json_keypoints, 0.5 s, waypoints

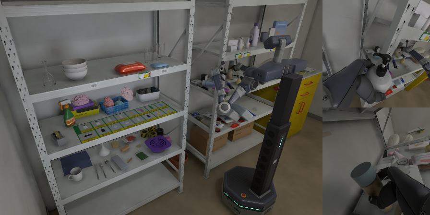R 804 -420 127, 86 5 -50, 6 -100 0, 46, tips 15 18 124, 23 79 125, 6 79 125, -10 40 59, -21 39 54. L 374 219 261, -9 -77 -64, -99 12 0, 69, tips 15 -5 124, 23 -89 125, 6 -90 125, -10 -43 56, -22 -42 51. Base. Camera -892 1645 942, 75 -47 -47, -54 -84 0
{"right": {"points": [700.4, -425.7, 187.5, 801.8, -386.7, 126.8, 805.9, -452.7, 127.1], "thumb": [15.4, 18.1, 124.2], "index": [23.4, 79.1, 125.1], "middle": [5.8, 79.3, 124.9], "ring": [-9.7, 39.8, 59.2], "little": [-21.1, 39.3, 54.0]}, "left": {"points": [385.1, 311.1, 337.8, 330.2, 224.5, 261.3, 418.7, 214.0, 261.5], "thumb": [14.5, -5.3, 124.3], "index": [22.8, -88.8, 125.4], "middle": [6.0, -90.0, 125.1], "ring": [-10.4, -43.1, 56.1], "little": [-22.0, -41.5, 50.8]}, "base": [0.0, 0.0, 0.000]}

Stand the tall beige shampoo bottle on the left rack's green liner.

{"right": {"points": [696.6, -427.2, 216.8, 797.7, -391.8, 156.9, 802.6, -443.0, 157.0], "thumb": [20.3, 63.1, 105.9], "index": [21.4, 54.0, 119.2], "middle": [5.3, 55.2, 116.9], "ring": [-9.7, 41.7, 56.5], "little": [-21.1, 40.3, 52.0]}, "left": {"points": [385.5, 311.0, 339.0, 337.7, 223.5, 262.4, 411.8, 214.8, 262.6], "thumb": [20.3, -55.5, 111.2], "index": [21.0, -63.2, 122.5], "middle": [5.0, -64.0, 121.1], "ring": [-10.5, -43.3, 56.0], "little": [-21.6, -41.5, 50.7]}, "base": [0.0, -0.1, 0.000]}
